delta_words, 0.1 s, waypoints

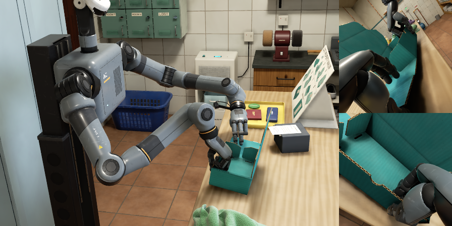R 119 791 1334, -29 95 9, 91 31 -27, 0, tips 16 38 123, 24 52 125, 6 51 123, -14 43 57. L 230 811 1574, 1 91 -41, 2 41 91, 59, tips 16 -8 123, 27 -83 125, 6 -83 125, -13 -40 67. Base. Camera 1688, -2 39 92, 100 5 0

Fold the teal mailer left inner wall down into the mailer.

R left 10 down 20 away 5 tipnear 3 tipright 9 open 1t505533483i498481491m500487492r500500500 L left 1 up 1 near 1 tipaway 0 close 6t502494500i500500500m500500500r500500500 B500500500
